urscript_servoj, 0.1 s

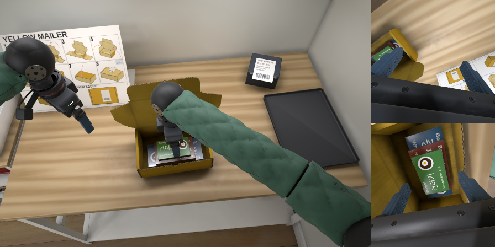R joints 28 50 -45 103 54 -88 -46, 688 -366 117, 0 0 -100, -99 11 0, 90. L joints 59 15 -72 93 60 -99 22, 737 -110 266, -1 0 -100, 75 66 -1, 110. Torso joints 930. Base. Camera 298 -343 832, 52 -8 -85, -22 -97 -4
servoj([0.4832, 0.8795, -0.7876, 1.7907, 0.9349, -1.5360, -0.8025]) # right
rq_move(45) # right
servoj([1.0341, 0.2675, -1.2587, 1.6285, 1.0556, -1.7277, 0.3817]) # left
rq_move(1) # left
set_torso([0.930])
set_base([0.000, 0.000, 0.0000])

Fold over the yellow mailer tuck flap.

servoj([0.4929, 0.9424, -0.7328, 1.8731, 1.0004, -1.6005, -0.7241]) # right
rq_move(29) # right
servoj([1.0668, 0.2255, -1.2492, 1.5868, 1.0648, -1.7459, 0.3719]) # left
set_base([0.000, 0.000, -0.0001])
